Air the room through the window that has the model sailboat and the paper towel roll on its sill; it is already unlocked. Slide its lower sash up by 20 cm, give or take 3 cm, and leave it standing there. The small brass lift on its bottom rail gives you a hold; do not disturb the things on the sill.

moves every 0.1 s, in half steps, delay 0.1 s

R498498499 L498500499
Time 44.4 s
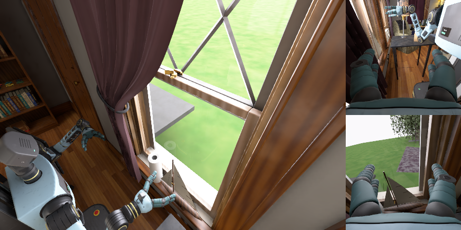C540 R488677337574507567566512426112t519434631i519566631m481566631r481434631e420740277 L367709429564507423423504436112t519566631i519434631m481434631r481566631e280742429

R498496499 L498496499
R498488499e500490500 L498488499e500490500
R498476499e500478500 L498476499e500476500
R498462499e497464501 L498464499e500462500
R496452498e500452500 L498452499e500452500
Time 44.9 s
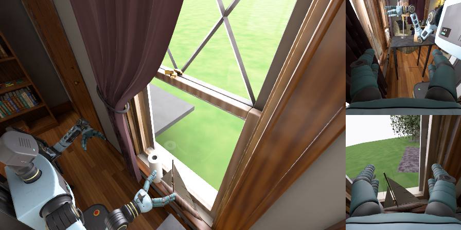C540 R488674337574507567566512426112t519434631i519566631m481566631r481434631e420737277 L367706429564507423423504436112t519566631i519434631m481434631r481566631e280739429

R498440499e505444498 L498440499e501446503
R499434497e510438498 L498434499e502444505
R499436497e507440499 L499438497e503444503
R498442499e503444499 L499442497e502446501
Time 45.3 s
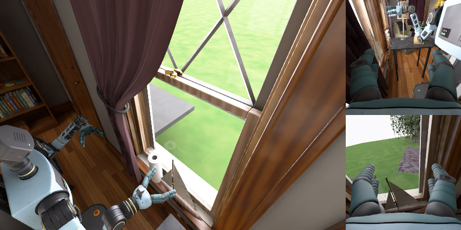C540 R488664337574507567566512426112t519434631i519566631m481566631r481434631e421727276 L367696430564507423423504436112t519566631i519434631m481434631r481566631e280729429

R498446499e500446500 L498446499e500446500
R498446499e500448500 L498446499e500446500
R496444498e500446500 L498446499e500446500
R496444498e500446500 L498444499e500446500
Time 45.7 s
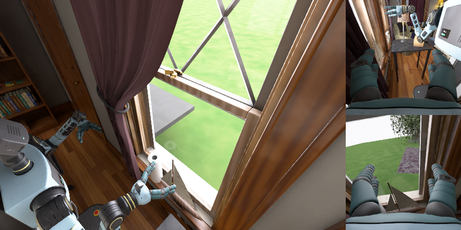C540 R488655337574507567566512426112t519434631i519566631m481566631r481434631e421717276 L367687429564507423423504436112t519566631i519434631m481434631r481566631e280720429

R496446498e498448499 L498446499e500448500
R498446499e500448500 L498446499e500448500
R498446499e500448500 L498448499e500448500
R498446499e500448500 L498446499e500448500
